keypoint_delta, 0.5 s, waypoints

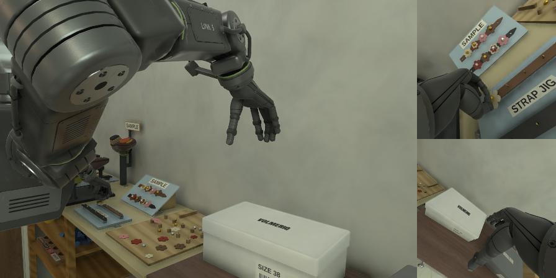R 78 75 614, 0 100 0, 73 0 68, 81, tips 13 -10 103, 18 89 104, 3 90 105, -11 90 102, -24 88 86. L -449 453 1330, 0 100 0, -74 0 -67, 0, tips 14 -33 91, 16 -43 92, 6 -37 62, -8 -34 56, -18 -33 50. Base. Camera 494, 0 13 99, 100 -2 0

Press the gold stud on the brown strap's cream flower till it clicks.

R501500497499500501499500501 L499520498496500498502500504t502485490i503515490m500500497r500500497l500500498 B500500500
